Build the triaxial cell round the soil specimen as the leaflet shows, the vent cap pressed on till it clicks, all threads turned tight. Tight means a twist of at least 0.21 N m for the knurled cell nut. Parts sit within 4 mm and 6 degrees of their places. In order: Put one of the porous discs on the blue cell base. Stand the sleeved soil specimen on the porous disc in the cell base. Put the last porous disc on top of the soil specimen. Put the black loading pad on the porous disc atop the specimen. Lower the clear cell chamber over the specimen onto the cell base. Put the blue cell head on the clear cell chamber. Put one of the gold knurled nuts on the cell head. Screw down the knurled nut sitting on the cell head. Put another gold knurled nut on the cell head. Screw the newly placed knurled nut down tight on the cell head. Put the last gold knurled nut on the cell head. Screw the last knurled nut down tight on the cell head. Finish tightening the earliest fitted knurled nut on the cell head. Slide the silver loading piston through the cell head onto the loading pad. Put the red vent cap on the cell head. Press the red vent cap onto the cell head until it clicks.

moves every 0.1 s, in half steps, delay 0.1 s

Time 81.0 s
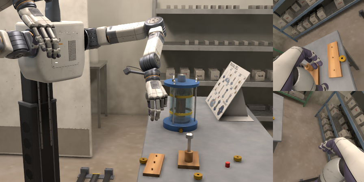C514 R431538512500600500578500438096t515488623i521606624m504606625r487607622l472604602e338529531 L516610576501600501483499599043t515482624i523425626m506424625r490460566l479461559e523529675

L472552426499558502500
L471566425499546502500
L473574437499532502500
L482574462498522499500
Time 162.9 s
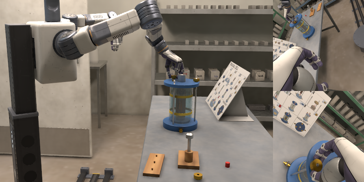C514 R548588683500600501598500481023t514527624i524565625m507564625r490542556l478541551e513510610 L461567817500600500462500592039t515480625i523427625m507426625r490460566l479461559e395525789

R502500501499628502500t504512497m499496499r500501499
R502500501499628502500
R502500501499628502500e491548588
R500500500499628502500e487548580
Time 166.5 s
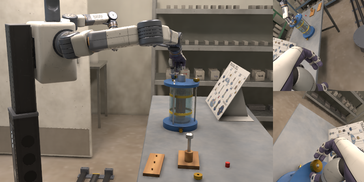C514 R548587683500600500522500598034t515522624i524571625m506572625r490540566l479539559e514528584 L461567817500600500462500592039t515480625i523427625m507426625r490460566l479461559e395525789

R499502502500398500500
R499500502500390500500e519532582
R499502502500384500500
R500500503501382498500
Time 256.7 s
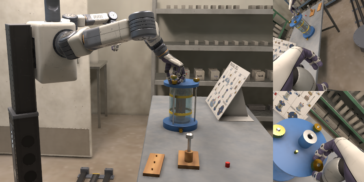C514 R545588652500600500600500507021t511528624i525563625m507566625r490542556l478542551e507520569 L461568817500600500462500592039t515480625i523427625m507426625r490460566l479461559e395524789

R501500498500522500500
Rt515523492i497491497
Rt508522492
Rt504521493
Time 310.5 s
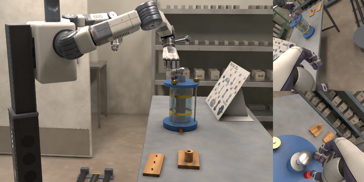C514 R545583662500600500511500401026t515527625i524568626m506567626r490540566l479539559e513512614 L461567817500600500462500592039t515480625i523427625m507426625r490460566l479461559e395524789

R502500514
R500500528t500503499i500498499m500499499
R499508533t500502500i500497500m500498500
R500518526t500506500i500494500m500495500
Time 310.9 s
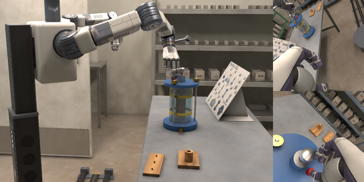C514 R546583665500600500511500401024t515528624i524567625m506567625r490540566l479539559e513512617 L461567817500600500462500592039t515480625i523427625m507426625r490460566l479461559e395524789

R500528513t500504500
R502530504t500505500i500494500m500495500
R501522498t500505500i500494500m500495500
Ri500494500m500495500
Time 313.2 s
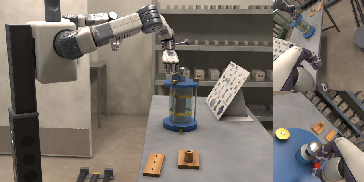C514 R546587667500600500511500401010t515533625i524557625m506560626r490541561l478540555e514515620 L461568817500600500462500592039t515480625i523427625m507426625r490460566l479461559e395525789

R498496499t500503499i500499500m500498500
R498494499t500499500i500501500m500499500
R498488499t500498500i500502500m500502500
R496480499t500499500i500501500m500501500
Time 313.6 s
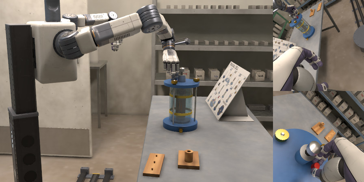C514 R546587667500600500511500401010t515533625i524557626m506560626r490541561l478540555e514515620 L461568817500600500462500592039t515480625i523427625m507426625r490460566l479461559e395524789

R489460491t500498500i500503500m500503500e492472488
R479440481t500490500i500512500m500511500r500500502l500500501
R457428461t500487499i500516500m500513499r500499503l500500502e479438452
R435426443e471428433
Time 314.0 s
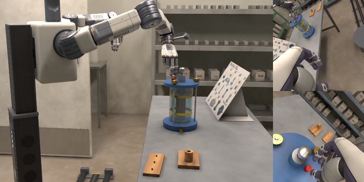C514 R543578665500600500511500401024t515527625i524565626m506567626r490541562l478540556e512510618 L461568817500600500462500592039t515480625i523427625m507426625r490460566l479461559e395525789

R424428431r500500502l500500502e461418427
R421430429t500499500r500500502e454424427
R423432430e452432426
R426434433l501499502e446436431
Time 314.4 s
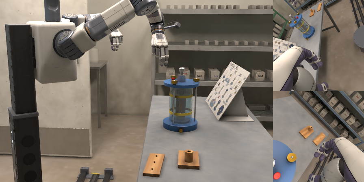C514 R529565653501600501511500401040t515519624i524574626m506574625r490540565l478540558e506496605 L461568817500600500462500592039t515480625i523427625m507426625r490460566l479461559e395524789

R437446444e451448443
R453460457
R473478476
hold
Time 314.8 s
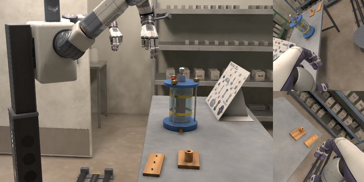C514 R519555643501600501511500401040t515519625i524574626m506574625r491540566l479539560e497486593 L461567817500600500462500592039t515480625i523427625m507426625r490460566l479461559e395525789

hold
R502500501
hold
hold
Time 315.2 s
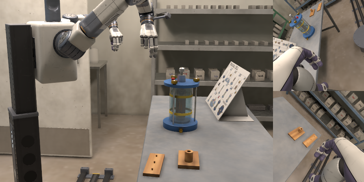C514 R518554642500600500511500401040t515519625i524574626m506574625r491540566l479539560e496486591 L461568817500600500462500592039t515480625i523427625m507426625r490460566l479461559e395524789

hold
hold
hold
hold
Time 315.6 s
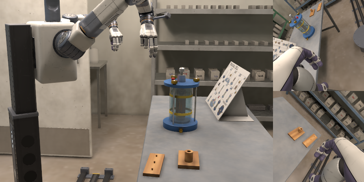C514 R518554642500600500511500401040t515519625i524574626m506574625r491540566l479539560e496486591 L461567817500600500462500592039t515480625i523427625m507426625r490460566l479461559e395524789

hold
hold
hold
hold
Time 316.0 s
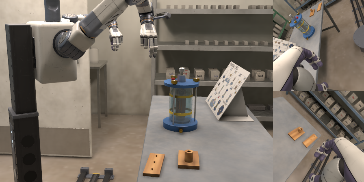C514 R518554642500600500511500401040t515519625i524574626m506574625r491540566l479539560e496486591 L461567817500600500462500592039t515480625i523427625m507426625r490460566l479461559e395524789

done
